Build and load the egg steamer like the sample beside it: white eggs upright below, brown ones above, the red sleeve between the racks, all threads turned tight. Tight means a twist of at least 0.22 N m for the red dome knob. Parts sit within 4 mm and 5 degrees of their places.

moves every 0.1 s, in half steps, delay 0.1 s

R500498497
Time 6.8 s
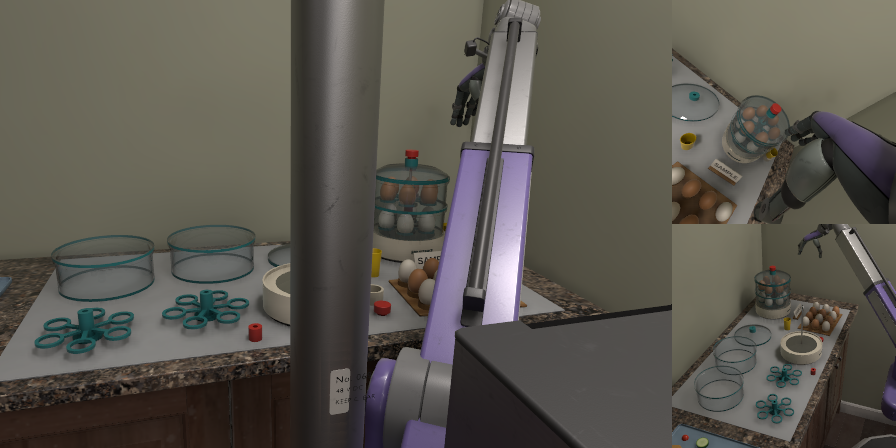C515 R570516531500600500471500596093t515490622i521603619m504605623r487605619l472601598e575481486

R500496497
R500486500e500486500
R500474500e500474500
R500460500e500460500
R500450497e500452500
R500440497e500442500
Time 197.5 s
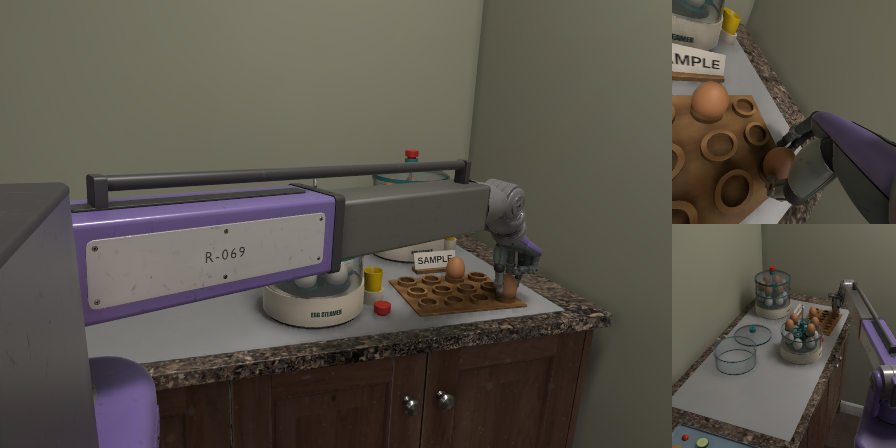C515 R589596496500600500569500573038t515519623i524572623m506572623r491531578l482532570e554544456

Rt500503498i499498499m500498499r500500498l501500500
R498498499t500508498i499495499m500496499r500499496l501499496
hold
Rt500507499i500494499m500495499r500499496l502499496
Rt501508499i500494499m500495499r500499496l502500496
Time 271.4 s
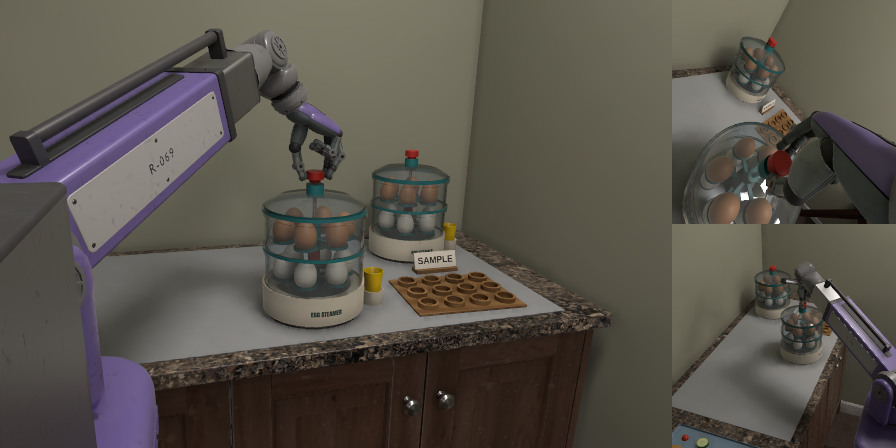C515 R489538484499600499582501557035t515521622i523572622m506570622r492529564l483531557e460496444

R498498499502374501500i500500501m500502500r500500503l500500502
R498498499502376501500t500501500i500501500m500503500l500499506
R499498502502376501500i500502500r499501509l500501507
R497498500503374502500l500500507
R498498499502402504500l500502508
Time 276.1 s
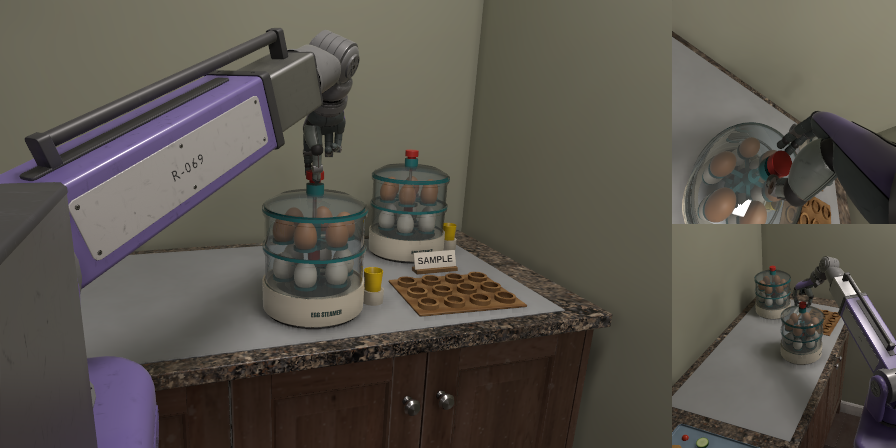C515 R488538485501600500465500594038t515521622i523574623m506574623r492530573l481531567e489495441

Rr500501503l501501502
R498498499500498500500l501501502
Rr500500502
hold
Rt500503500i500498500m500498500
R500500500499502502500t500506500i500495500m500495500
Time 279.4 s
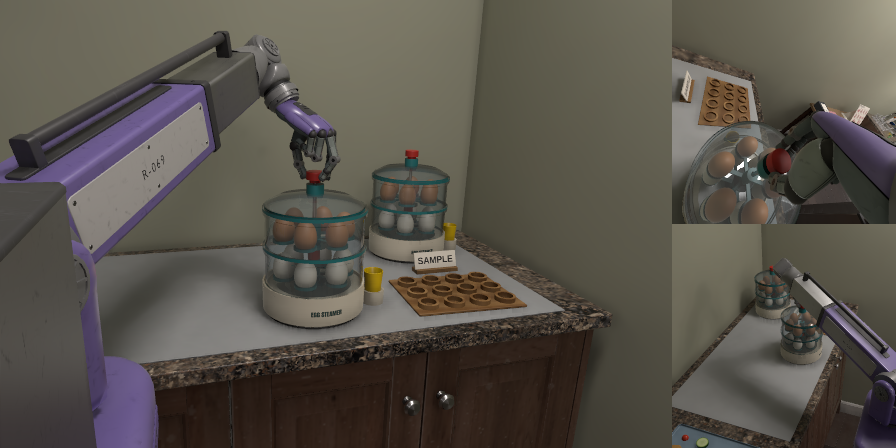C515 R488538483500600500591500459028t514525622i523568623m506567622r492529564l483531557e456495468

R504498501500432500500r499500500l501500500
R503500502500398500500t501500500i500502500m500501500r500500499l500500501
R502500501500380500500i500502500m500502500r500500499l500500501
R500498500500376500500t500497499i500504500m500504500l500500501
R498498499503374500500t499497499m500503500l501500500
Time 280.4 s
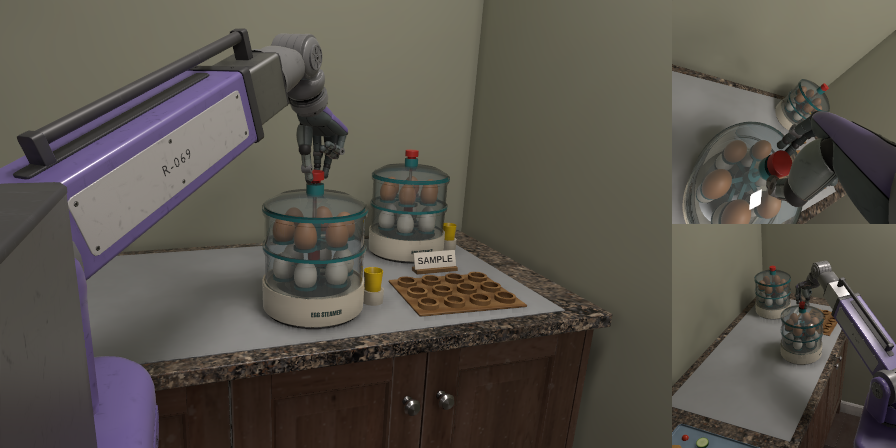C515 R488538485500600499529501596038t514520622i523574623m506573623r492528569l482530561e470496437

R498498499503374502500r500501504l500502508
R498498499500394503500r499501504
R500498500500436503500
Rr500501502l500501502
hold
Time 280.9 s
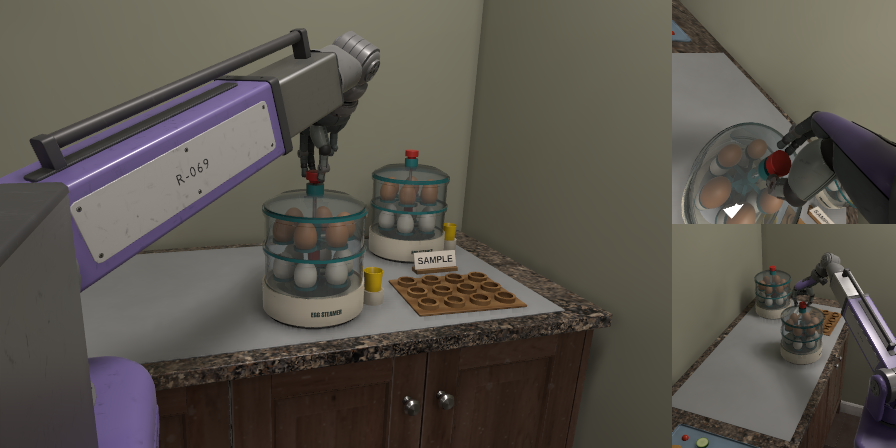C515 R488538485500600500453500588038t515521622i523574623m506573623r491531577l482532569e490495442

hold
R498498499500502500500t500503500i500496500m500497500l500501501
R498498499500506500500t500505500i500494500m500495500
R498498499500508500500t500501500m500495500
R500498500500514500500t501509498i500496499m500497499r500500499l501500499
R500498500500550500500t502521494i499492498m500492497r500499496l501499497
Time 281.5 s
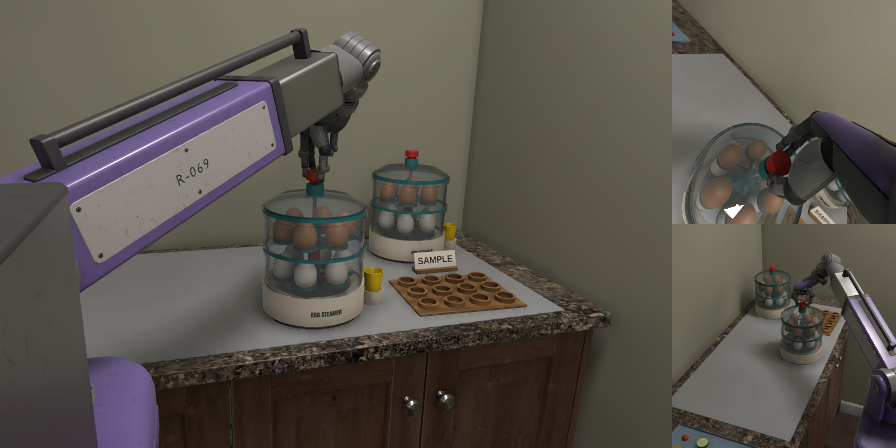C515 R488538484499600500455500589032t515522622i523569623m506569623r492531578l481533570e491495442

R500500500500590500500t503530489i499488497m500488495l502499496
R500498500501616498500t503526490i499490497m500491496r500499496l502499496
R500498500501624498500t505527490i498487497m500490496r500499496l502500496
R502498501501624498500t505525491i498488497r500499496l501499496
R502498501501626498500t505523492i498489498m500491497r500499496l501499496
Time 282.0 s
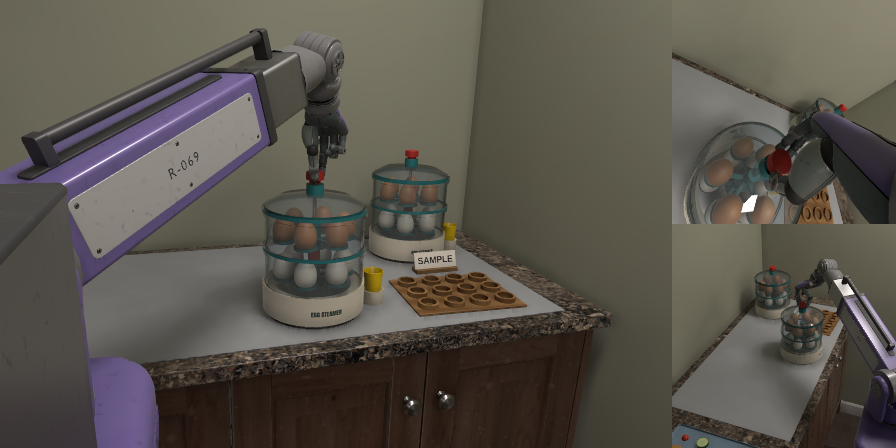C515 R488538484499600499522501598026t513526621i524567622m506566621r492530574l483531565e475496436

R502498501500624497500t505521494i499490498m500492498r500499496l501499496
R502498501500626497500t504518494i499491498m500494498r500499496l501500497
R503498500500626497500t504516496i499493499m500495499r500499496l500500497
R501498498500624497500t504513497i499495499m500497499r500499496
R501498498498624499500t504512497r500500496l500501498
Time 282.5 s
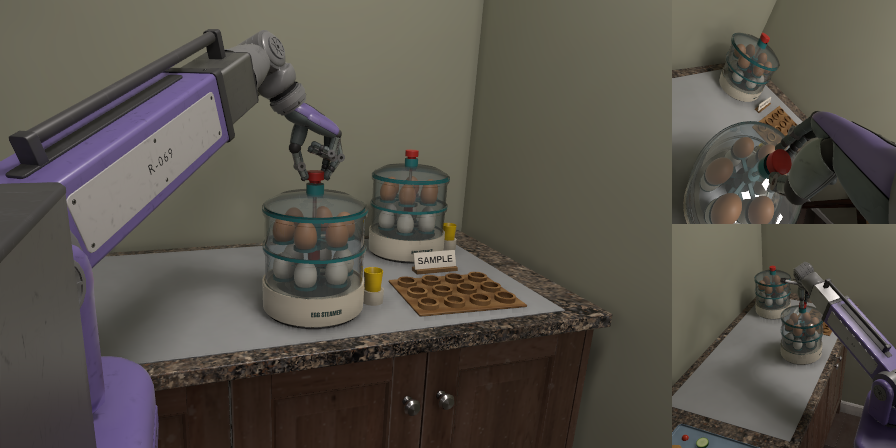C515 R488538484499600501597501523027t514525622i524567623m506566622r492528567l483530558e455496453

R501498498498618499500t504510497i499497499m500498499
R503498500498580499500t503509498
R503498500498538499500r500501498
Rt504513497i499494499m499496499
Rt505516496i499493499m499495499
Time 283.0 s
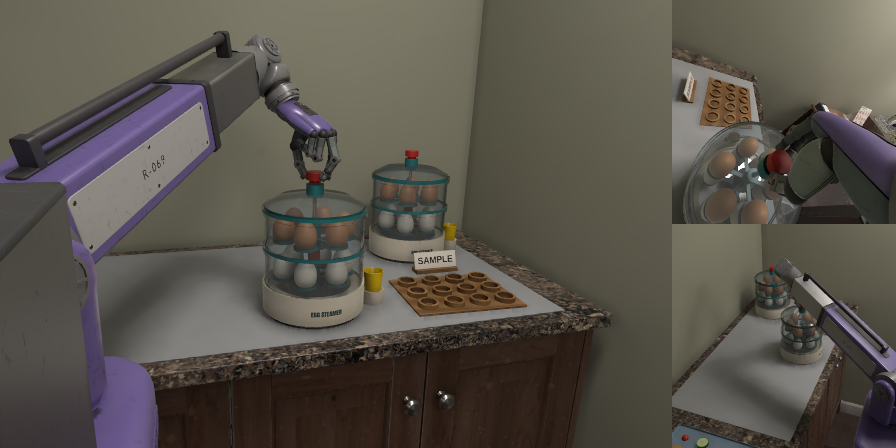C515 R488538484500600501591500459028t514524622i524567623m506567622r492528565l483531556e456495468

Rt505517495m500495498
Rt502508498i499497499m500498499
R503498500500496500500t499500500i500500499m501500500r500499500
R503498500500470500500t499499500i500501500m500501500r500500501
R502498501500428500500t500499500i500501500m500501500r499500500
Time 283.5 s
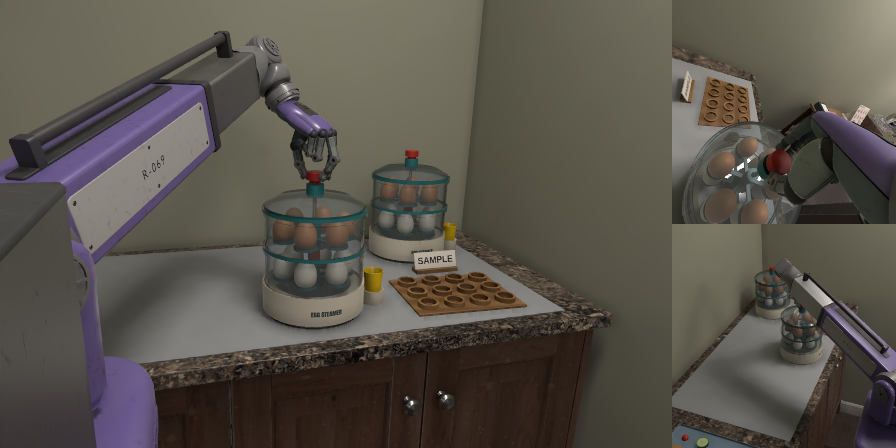C515 R488538484500600500591500459028t514524622i523568622m506566622r492529564l483531556e456495468

R502500501500394500500m500502500r500500499
R500500500500378500500t500499500i500502500r500500499
R500498500500374500500t499497500i500503500m500503500
R500498500502374501500
R500498500503374500500
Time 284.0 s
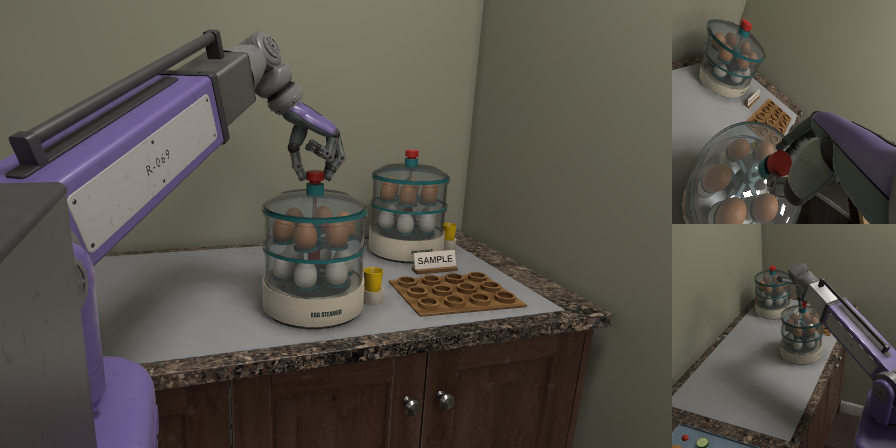C515 R488538484499600499593501536033t514521622i523570622m506569622r492529565l483531557e457496449

R500498500503374500500t500500499i500502500m500503500r500500503l500500506
R497498500503374500500t501501500r499502509l500500509
R497498500502374501500i500502501l500499508
R498498499503374502500t501501500r499501505l499501507
R498498499500374503500i500501500r500501503
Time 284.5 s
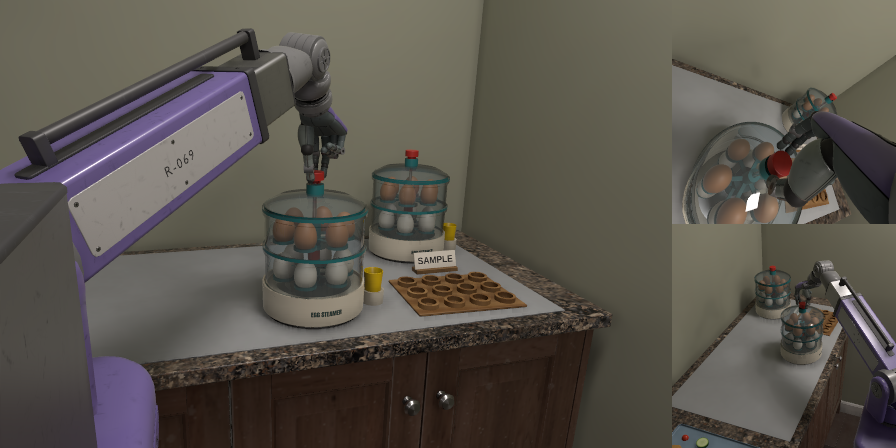C515 R488538485501600499517501599038t515520622i523573623m506573622r492530573l483531564e475496436

R500498500500400503500m500501501r500501503l500502504
R500498500500444503500r500501503
R500498497500480503500
Rl500500502
hold
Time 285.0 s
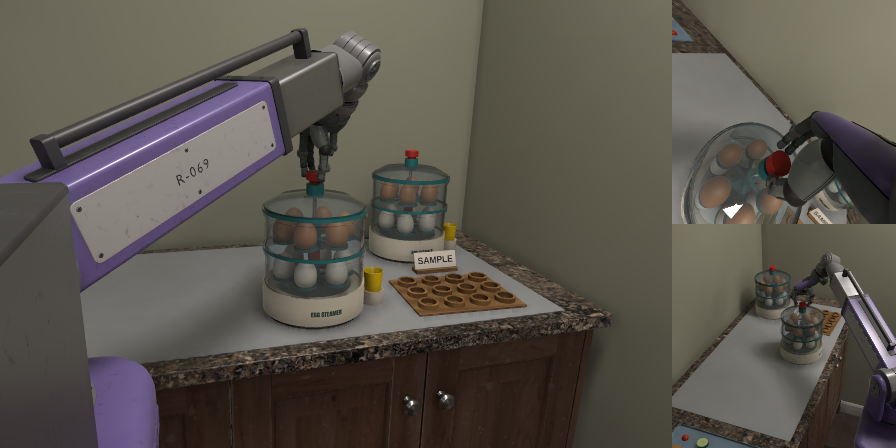C515 R488538485500600500453500588039t515520622i523574623m506574623r492531578l482532569e491495442

Rt500502500i500499500m500497499
R500500500500502500500t500505500i500496500m500494499
R500500500500506500500m500495500
R500498500500508500500t500499500i500496500m500496500
R499498502500514500500t500501500i500501500m500501500
R499500502500550500500t501510498i500498500m500497499r500499498l501500499
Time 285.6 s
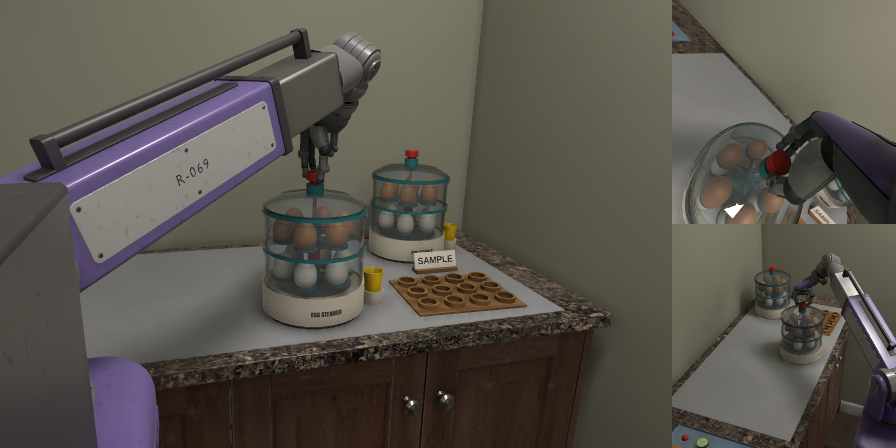C515 R488538484500600500455500589032t515522622i523570623m506569623r492531578l482532570e491495442

R500500500500590500500t502523493i499492498m500491496r500499496l501499497
R501498498501616498500t504534486i498485496m500485494l502499496
R500498500501622498500t505530488i499488497m500489495r500499496l502499496
R499498502501624498500t505527490m499489496r500499496l502500496
R500498503501624498500r500499496l501499496
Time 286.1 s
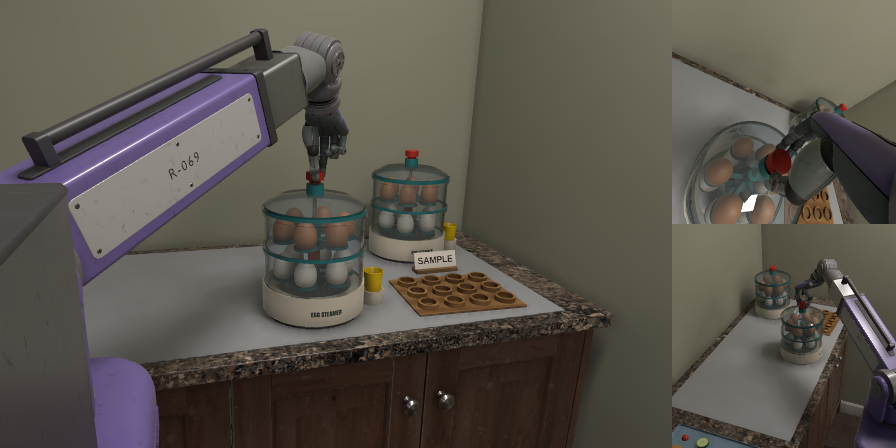C515 R488538484499600499522501598026t513526621i523567622m506565621r492530575l483531566e475496436

R502498501502624497500t506525492i498490498m499490497r500499496l501499496
R502498501500626497500t506522493i498492499m500492498r500499496l500499496
R502498501500626497500t506519494i499494499m500494498r500499496
R502498501500624497500t506516496i499495499m501495498r500499496l500500498
R503498500500624497500t505512497i500497499m500497499r500499496l501501498
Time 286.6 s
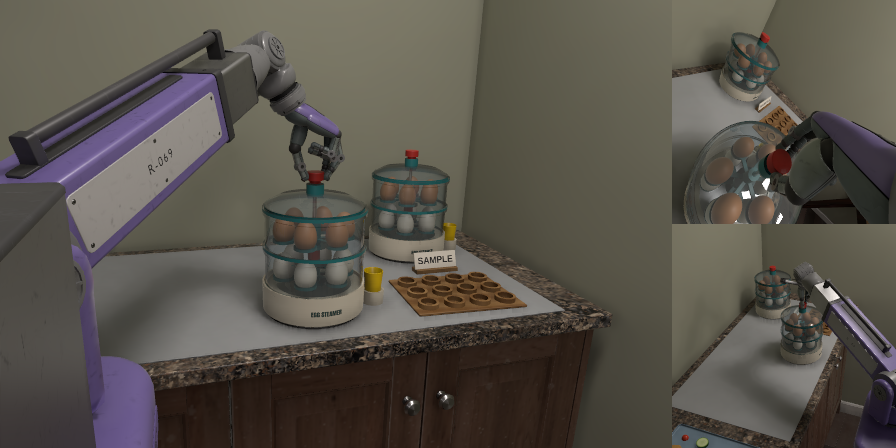C515 R488538484499600500595501532026t512525622i523567623m505566622r492529569l483530560e457496449

R503498500498618499500t505510497i500498499m500498499r500500496
R503498500498580499500t505510498l500501499
Rt505513497i499497500m500496499r500500497
Rt506518495i499494499m500493498r500500497
R503498500499502502500t506521493i499492498m500492497
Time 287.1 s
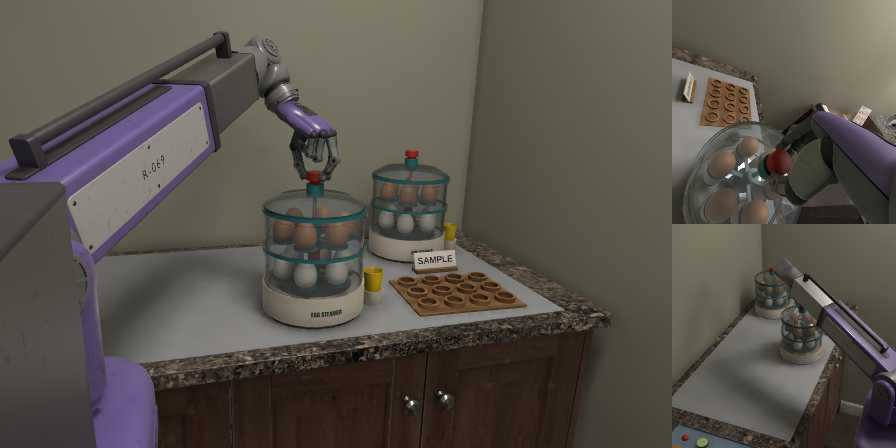C515 R488538484501600501591500459027t513525622i523568623m506566622r492528565l483531557e456495468

Rt506521494i499491498m500491497
Rt505519495i499493499m500492498
R501498498
hold
Rm500492497
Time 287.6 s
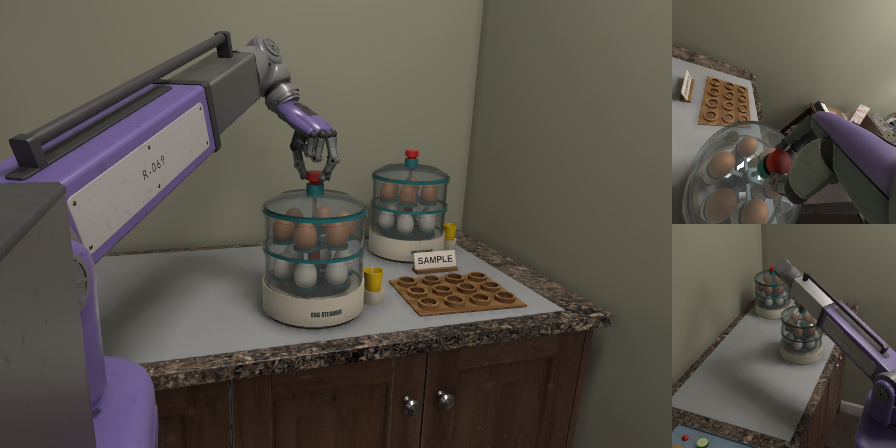C515 R488538483500600500591500458026t513525622i524567623m506566622r492528564l483531557e456495468

R503500500
R501500498
hold
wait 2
R503498500500498500500t502513497i499494499m500495498
R504498501500488500500t501504499i500498499m500498499r500500499
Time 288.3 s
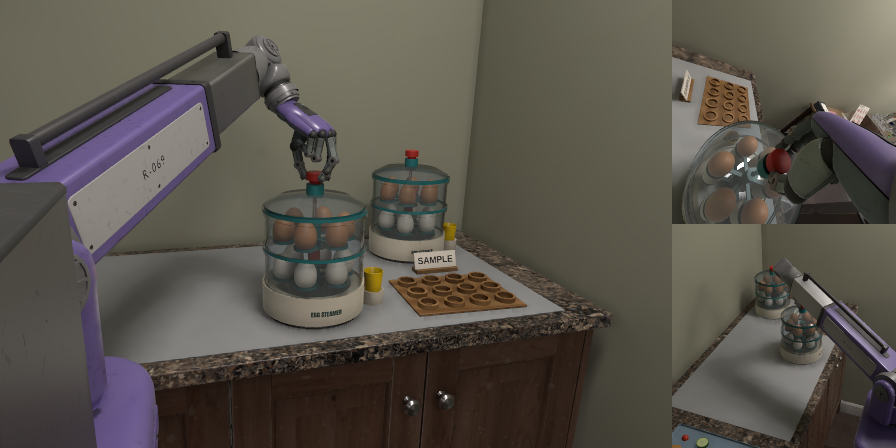C515 R488538483500600500591500458026t514525622i524567623m506565622r492528564l483531557e456495468

R505500504500450500500t500499500i500501500m500501500r500500501l500500501
R503500502500408500500r499500500l500500499
R502500504500382500500t501500500i500502500m500501500r500500499l500500499
R502500501501376498500i500502500m500501500r500500499l501500500
R500498500503376500500t500498500i500504500m500503500l500500501
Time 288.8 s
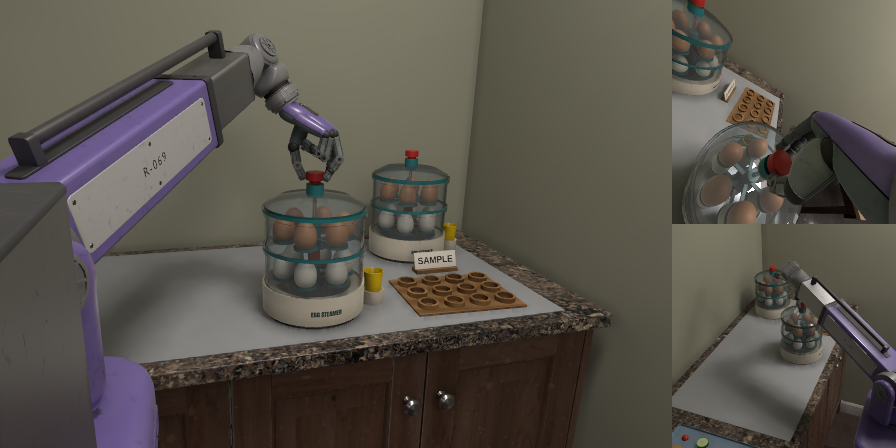C515 R489538484499600499600501507031t514522622i524569623m506567623r492528564l483531556e455496456

R498498499503374500500t499497499i500504500m500506500r500500503l500500506
R498498499502376501500t499498499r499502506l500500505
R499498502502374501500t500500499i500502500r499502508l500501509
R499498502502374501500t500501500r499501505l500500505
R498498499503374502500m501501500r500501503l500500506
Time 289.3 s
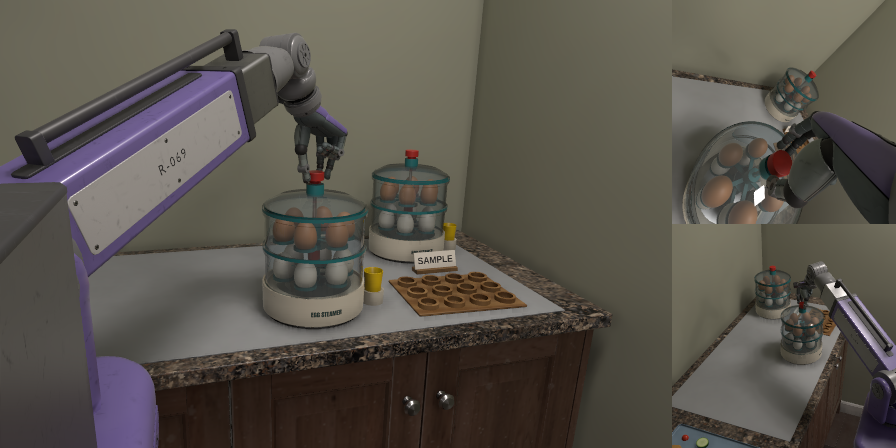C515 R488538485500600499546501589039t515520622i524573623m506573623r492530570l482531562e469496438

R498498499503374502500r500501503l500500505
R498498499503380502500r500501503
R500498500502420501500r500501503
R498498499500464503500r500500502l500501502
Rt500501500
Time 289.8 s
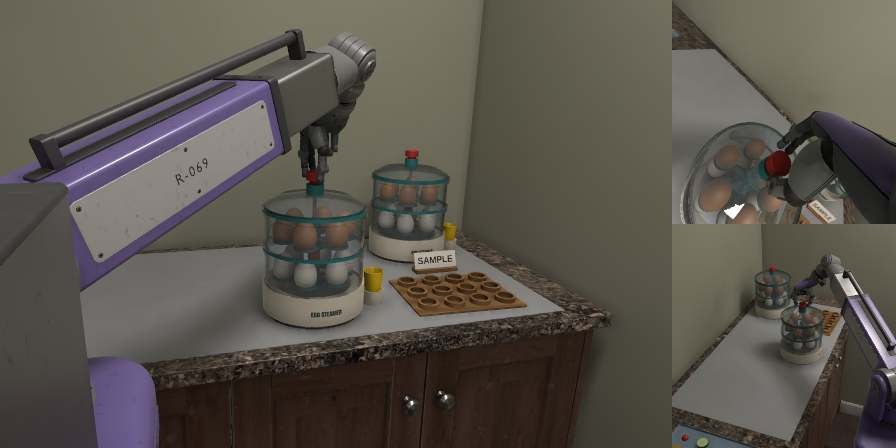C515 R488538485501600501456500590039t515520622i524574623m507574623r492531577l482531569e490496441

R498498499
Rl500501501
Rt501503500i500498500m500497500
R498500499500504500500t501505500i500496500m500495500
R498500499500506500500t501500500
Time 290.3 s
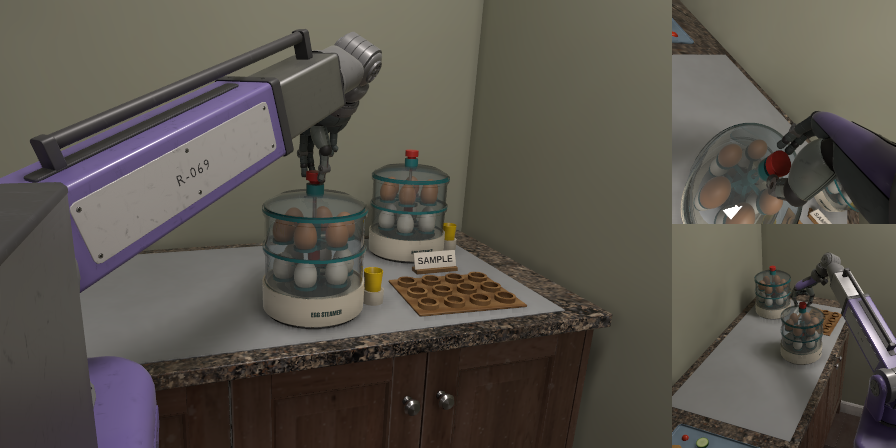C515 R488538485500600500453500588038t515521622i524573623m507574623r492531578l482532570e491495442

R498498499498508499500t500499500i500497500m500496500
R500498500498530499500t500501500i500501500m499500500
R500500500500572500500t501512498i500497500m500496499r500500498l501500499
R501500498500606500500t503526492i499490498m499490496r500499496l501499497
R501498498500622500500t505537485i498483496m499484493r500499496l502499496
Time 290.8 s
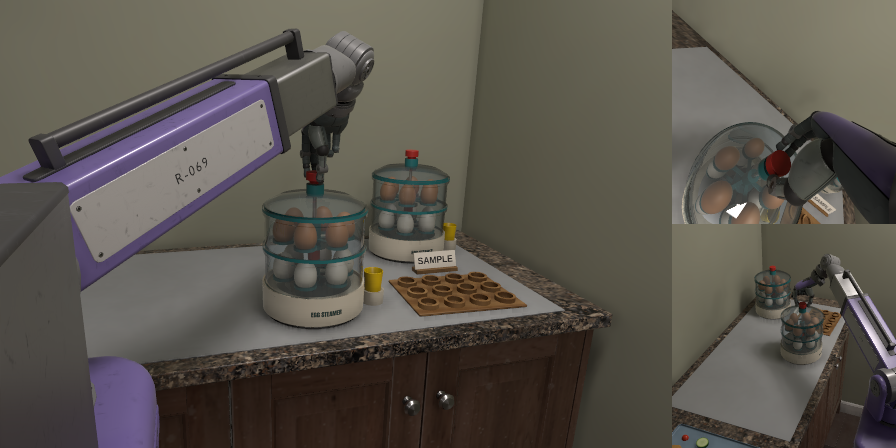C515 R488538485499600499482501598030t513523622i524569623m506567622r492531577l482532570e482496437

R499498502501622498500t506531488i498487497m499488495r500499496l502500496
R499496502501624498500t505523492i499491498m500491497r500499496l502500496
R502496501501626498500t505522493m501492498r500499496l501499496
R502496501500626497500t505519494i499493498m501493498r500499496l501499496
R502498501500624497500t505516495i499495499m500495498r500499496l501499496
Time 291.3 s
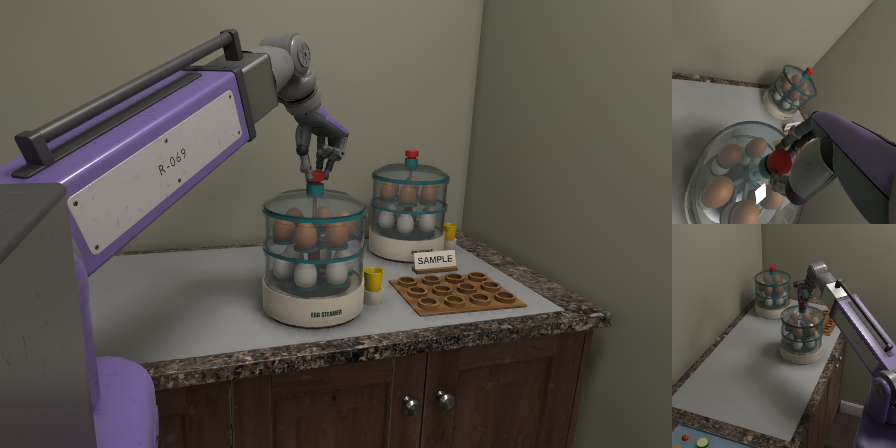C515 R488538484498600500566502575026t512525622i524567623m506566622r492530572l483531563e465496439

R502498501500624497500t505513497i499496500m500496499r500499496l501500497
R503496500500626497500t505511498i499497500r500499496l500500497
R503496500498626499500m500496499r500499496
R501498498498602499500t505510498i499498499m500497499r500500496
R503498500498558499500t505508498i500499499m500499499l500501500
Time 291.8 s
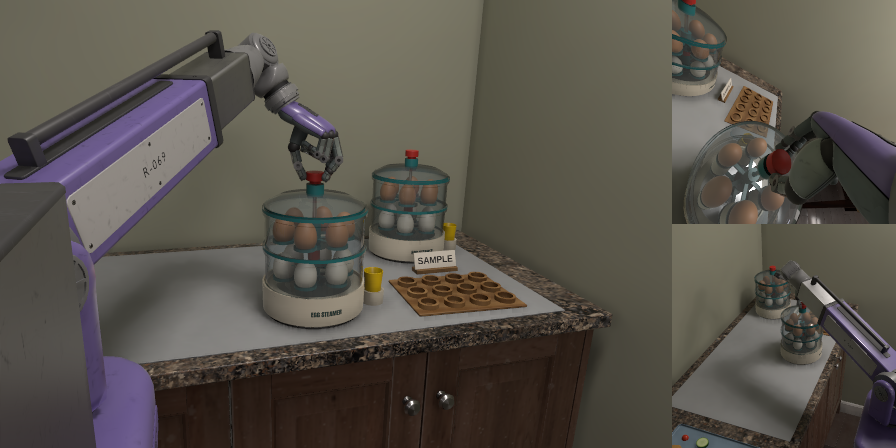C515 R488538484499600501596501473027t512524622i523567623m506566622r492528566l483530558e456495465

Rt505506499m500499500r499501499l501501502
Rt505508498m500498499r499501500
Rt505512497i499496500m500496499
R501500498500500500500t505516496i499494500m500494498r500501498l500500501
Ri499495499r500500497l500500499
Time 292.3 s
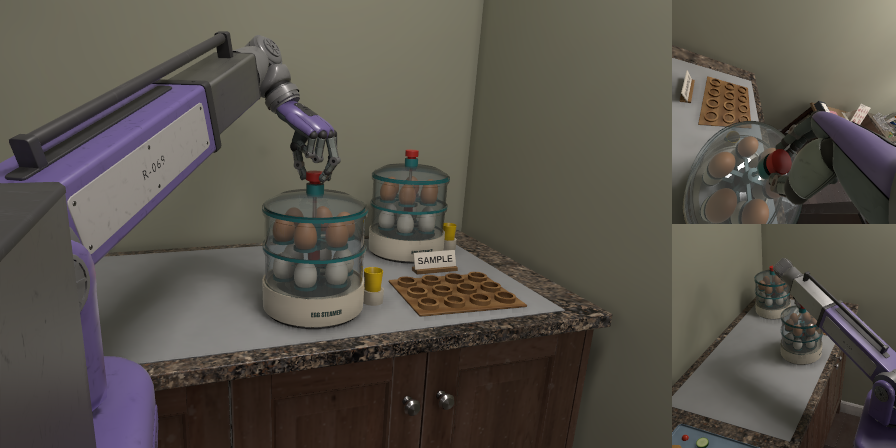C515 R488538483500600501591500458027t513524622i523568623m506566622r492529567l483531559e456495468

Rt504517496i499493499m500493498
Rt504517495r500500497
R503498500t503514496i499494499m500494498r500500498
R503498500500498500500t501506498i500498499m500498499r500500499
R504498501500492500500t500499500i500501500m500501500r500500501
R503498502500458500500
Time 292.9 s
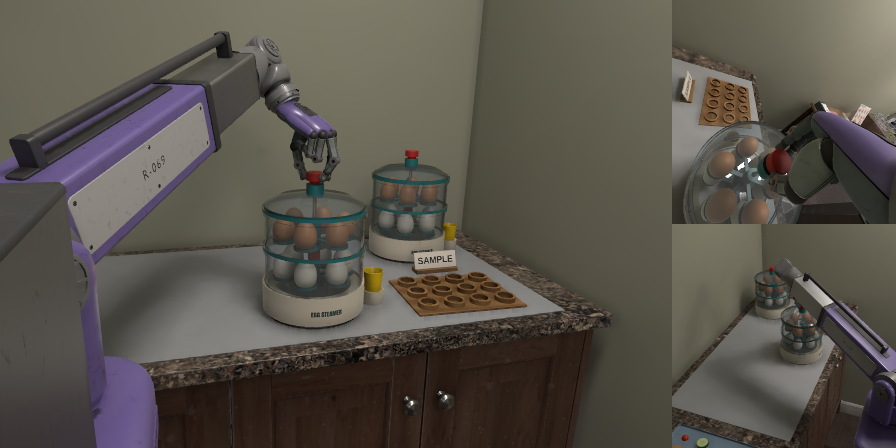C515 R488538483500600501592500460029t513523622i524568623m506566622r492529565l483531557e456495467

R503498502499416502500i500501500m500501500
R502498501500386500500t501500500i500502500m500501500
R500500500500378500500t500499500i500503500m500502500
R500498500501374498500t500497500i500504500m500504500
R500498500501374498500t499496499
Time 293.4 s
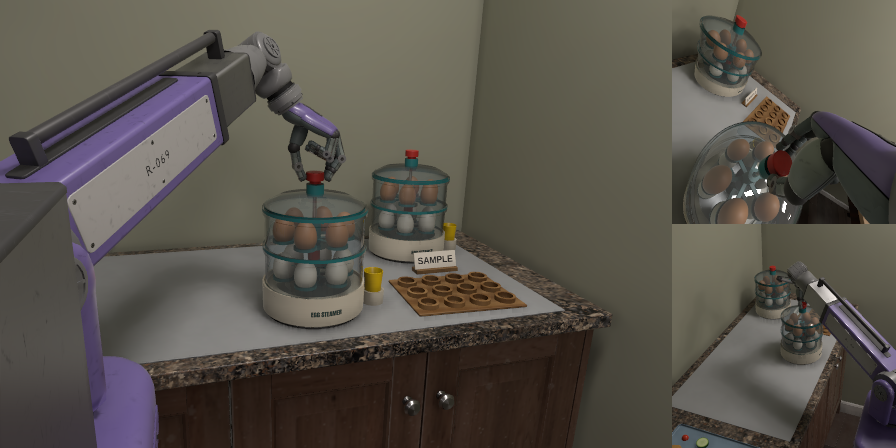C515 R488538484499600499595501532033t514521622i524570623m506569623r492529565l483531557e456496452

R500498500503374500500t500498500
R500498500502374501500t501500500i500501500m500502500r499501504l500500506
R497498500502374501500t501502500i500501500m500502500r499501506l500500505
R498498499503374502500l500501509
R498498499503374502500m500501500r500501503l500501505
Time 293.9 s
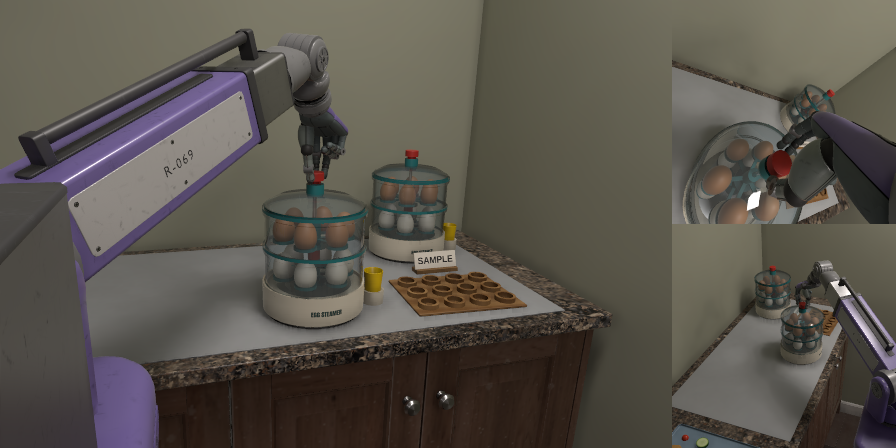C515 R488538485500600499521501598038t514520622i524573623m506573623r492530570l482531562e472496437

R498498499503376502500r500501503l500502504
R500498500502410501500r500501503l500501502
R500498500500456503500r500501503l500501502
Rl500500502
R498498499499498502500r500500502l500500504
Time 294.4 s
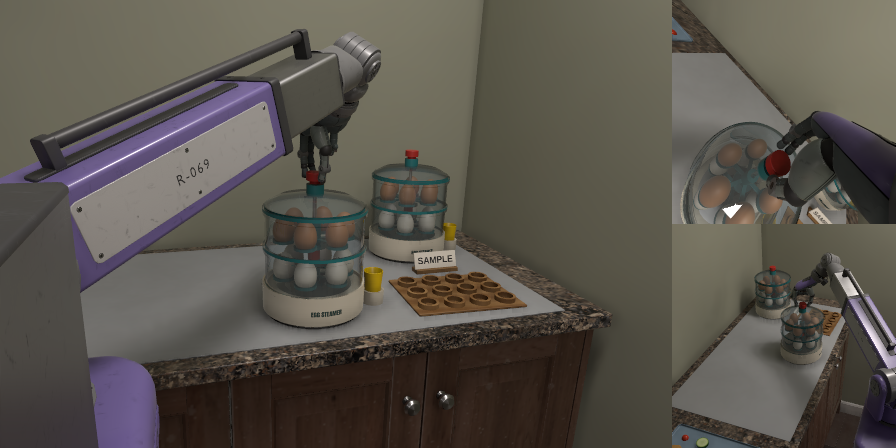C515 R488538485500600500453500588038t514520622i524574623m506574623r492531576l482532567e491495442

hold
Rl500500502
Rt501503500i500498500m500498500l500500501
R498500499500504500500t501505500i500496500m500496500
R498500499500506500500t500505500i500496500m500496500
R498500499500508500500t501500500i500496500m500496500
R500500500500524500500t501508498m500498499r500500499l501500500
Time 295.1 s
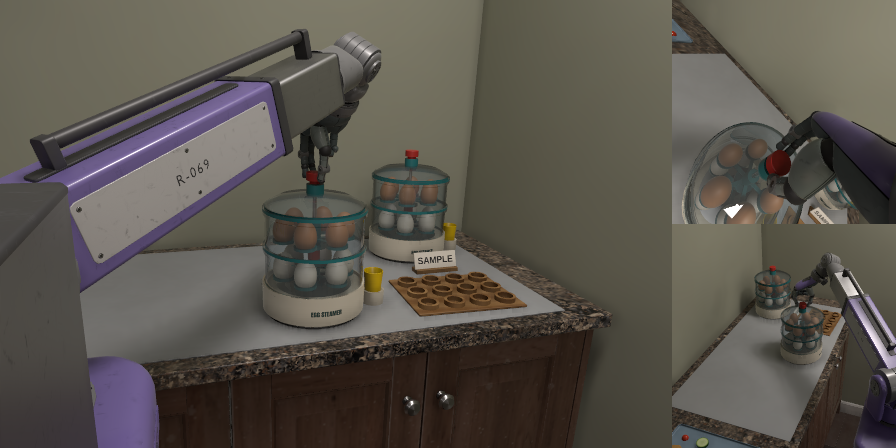C515 R488538484500600500454500589033t514522622i524570623m506570623r492531578l482532570e491495442

R500500500500562500500t502519494i499493498m499494497r500499496l501500497
R500500500500600500500t504529489i499489497m499489496l502499496
R498498499501620498500t504526491m500491497r500499496
R499496502501624498500t506527490i498489497r500499496l502500496
R499498502501624498500t506526491m500492497r500499496l501499496
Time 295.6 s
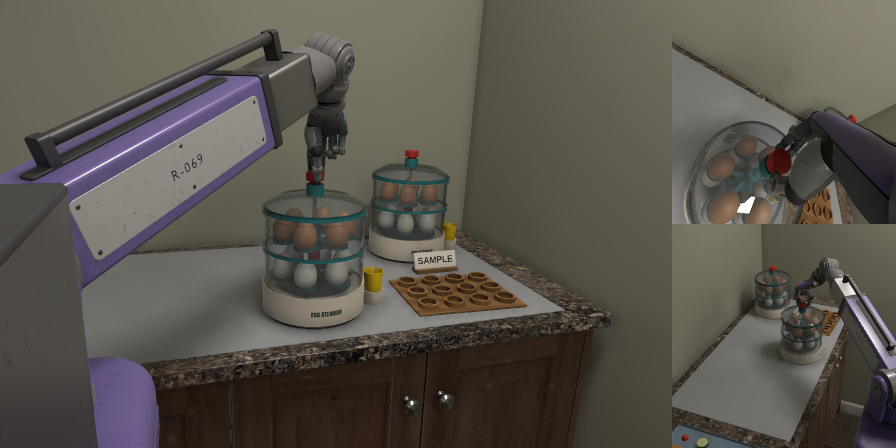C515 R488538484499600499508501600026t512526621i524567622m506566621r492530575l483531566e479496436

R500498503501624498500t507524492i498491498m500493497r500499496l501499496
R502496501500626497500t507522493i499492499m500494498r500499496l501499496
R502496501500626497500t507520493i499493498m500495498r500499496
R502498501500626497500t506518494i499493498r500499496l501500497
R502498501500626497500t505516495i499495499m500497499r500499496
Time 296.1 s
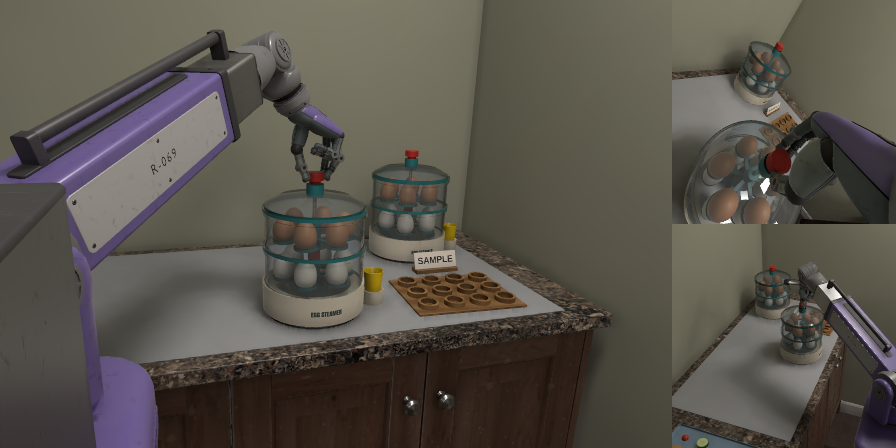C515 R488538484499600500593501537026t513525621i523567622m506566621r492529569l484530560e457496450

R502496501500626497500r500500496l500501499
R503496500498608499500t505518495i499493499m500495499l500501499
R504496501498566499500
hold
R503498500498506499500t506516495i500494499m500496498r500501497
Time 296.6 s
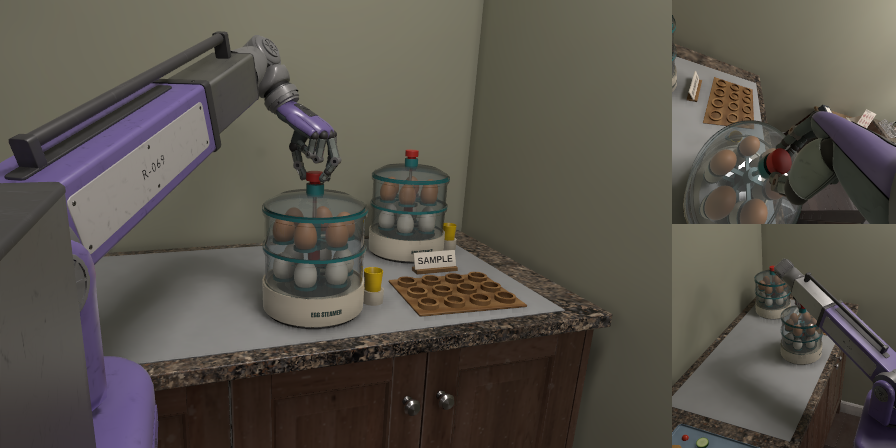C515 R488538483500600501592501461027t513525621i523567623m506567622r492528565l483531557e456495467

Rt506515496i500495499
Rt506514496m500497499
R501500498
Ri499495499r499500499
hold
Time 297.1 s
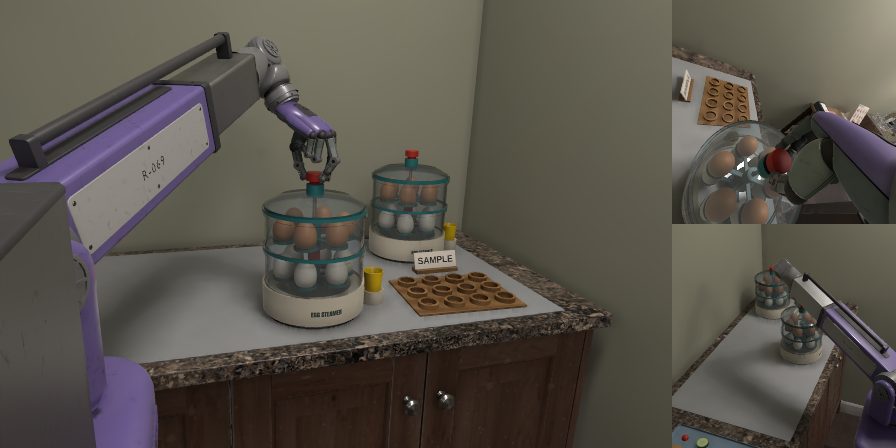C515 R488538483500600500591500458027t514526621i524568623m506567622r493529564l483531557e456495468

hold
R501500498
hold
hold
Rt502513497
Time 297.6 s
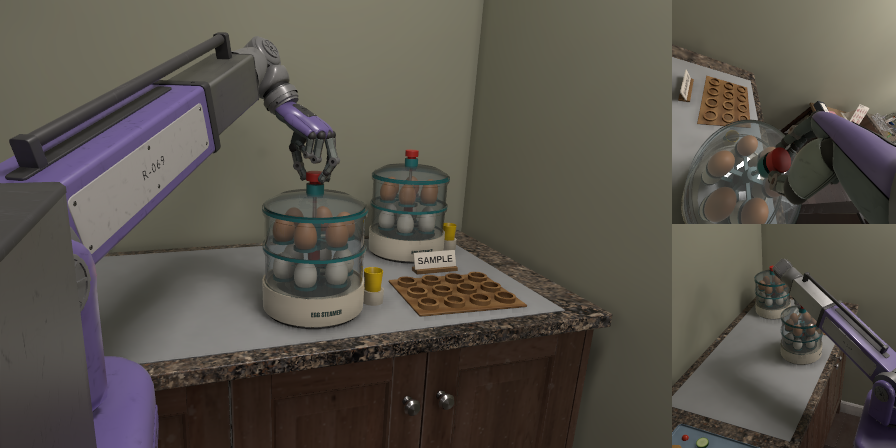C515 R488538483500600500591500458027t515526621i524568623m506567622r492529564l483531557e455496468

hold
R503498500500498500500t501507498i499497499m500498499r500500499
R504498501500496500500t500501500i500499500m500499500r500500499l501500500
R506498502500474500500t500499500i500501500m500501500r499500500l499500500
R505498504502434501500r499500500l500500501
R503498502502396501500t501500500i500502500m500502500r500501500l500500501
R502498501500378500500i500502500r501500500l501500500
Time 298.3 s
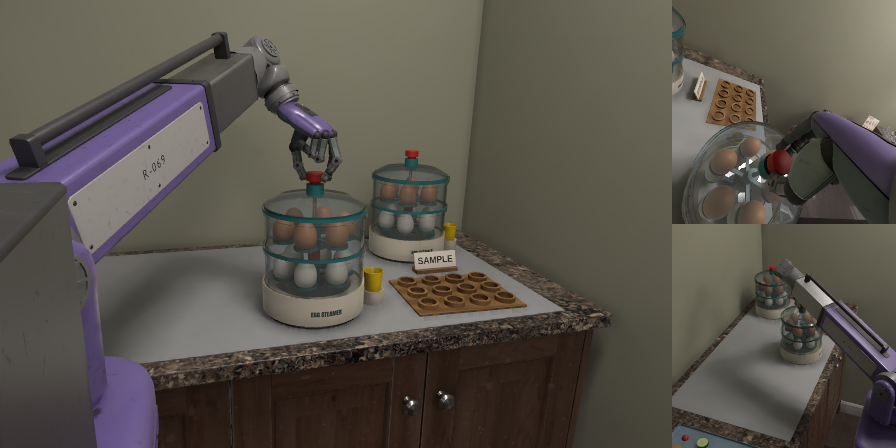C515 R489538484500600500597500475030t514523622i524569623m506568622r492529564l482531557e455495464

R500498500501374498500t500499499i500503500m500503500
R500498500501374498500t499499499m500502500
R498498499503374500500
R498498499502376501500
R498498499502376501500
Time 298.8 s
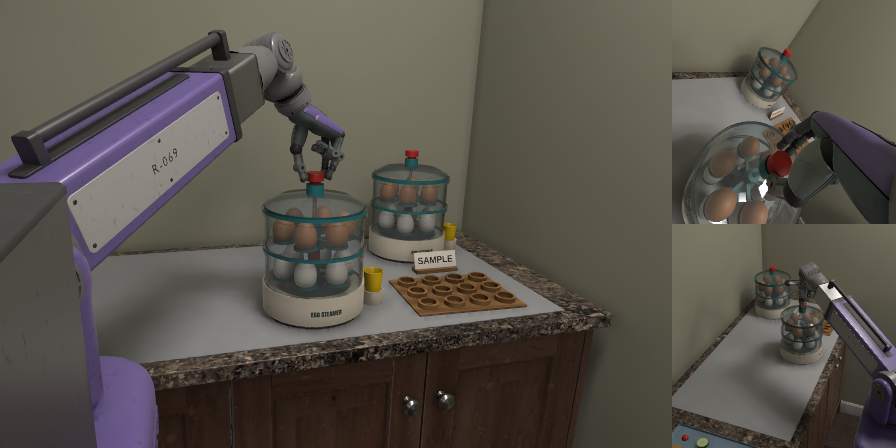C515 R488538484500600499572501569036t515521621i524572623m506571622r493529565l483531556e462496441

R500498500502374501500m500501500r499500503l500500506
R499498502503374502500i500501500m500502500r499501507l500500505
R497498500502374504500t500500501m500502501l500500504
R498498499502396504500r500501505l500500502
R500498500502436501500l500501505
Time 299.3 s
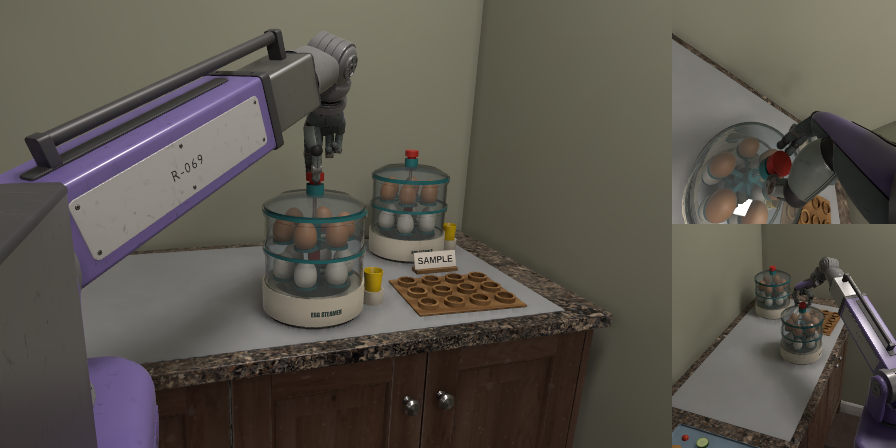C515 R488538485501600499469501595038t515521622i524573623m506573622r492530571l482531561e488496441

Rr500500502
hold
hold
R498500499499504502500m500499500r499501504l500501505
R498500499499506502500i500497500m500495500
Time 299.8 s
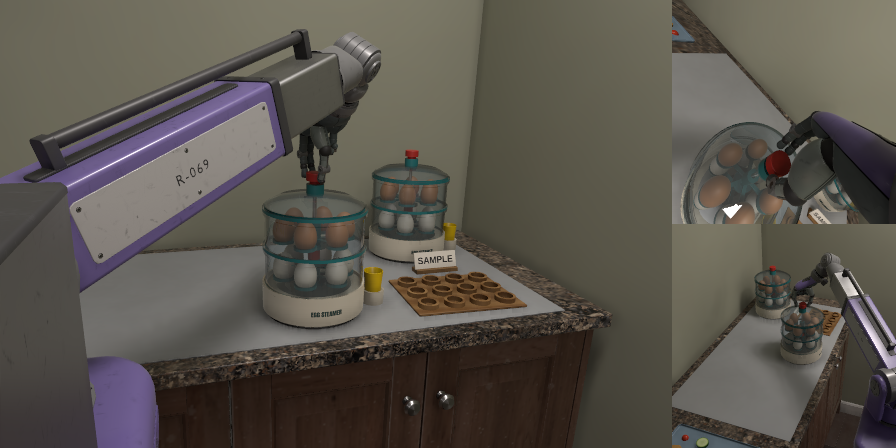C515 R488538485500600500452500588038t515521622i524573623m506573623r492530574l482531566e491496442

R498500499499508502500l500501504
R498498499500514500500i500497500m500496500
R501498498500550500500i500497500
R501500498500590500500t500502500i500501500
R501500498500616500500t501512497i500497499m500495498r500500498l501500499
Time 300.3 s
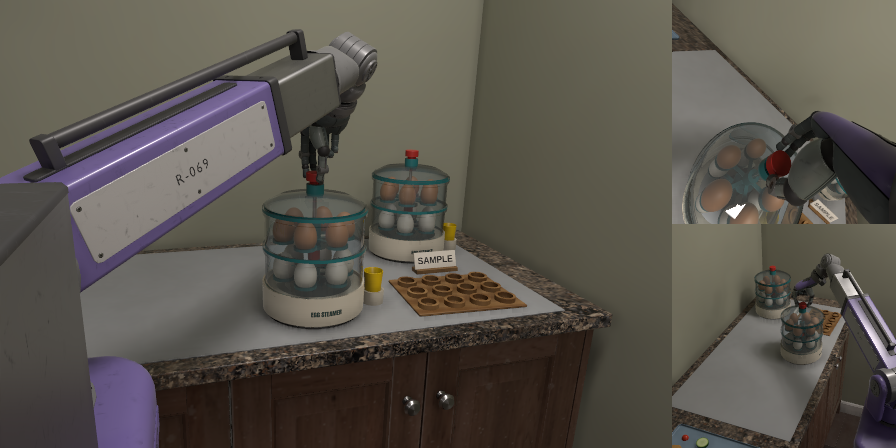C515 R488538485499600499466501594033t515521622i524570623m506568623r491531578l482532570e488496440

R501498498501622498500t502524493i499491498m500489496r501499496l501499497
R501498498501624498500t504533488i498485497m499484494l501499496
R500496500501624498500t505530488m499485494r500499496l502499496
R500496500500624497500t505529489m499485494r500499496l502500496
R503496500500624497500t505525491i499490498m500487495r500499496l501500496
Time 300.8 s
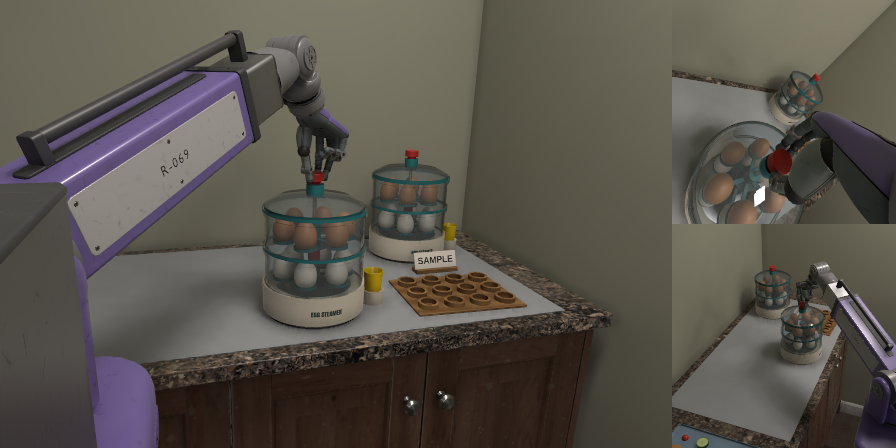C515 R488538484498600500559501581026t514526622i523566622m506566622r492530575l483531566e467497438

R503496500500626497500t504521493i499492498m500490496r500499496l501499496
R501498498500626497500t504516495i499495499m500492498r500499496l500499496
R501498498498624499500t503512496i500497499m500494498r500499496
R501496498498618499500t503509498i500498500m500496499r500499496l500500498
R501496498498582499500t502507499i500498500r500499496l500501498
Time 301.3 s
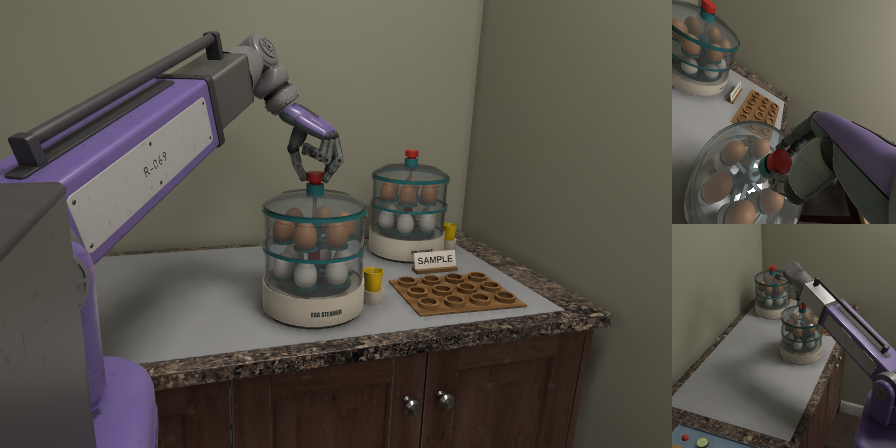C515 R488538484499600501600501493027t514525622i523567623m506566623r492529569l483530559e455496458

Rt503509498m500495498r500500496
hold
Rt503508498
Ri499499499m500496498r500501498l501500501
R503498500t501504499i500499499m500498499r500500499l500500501
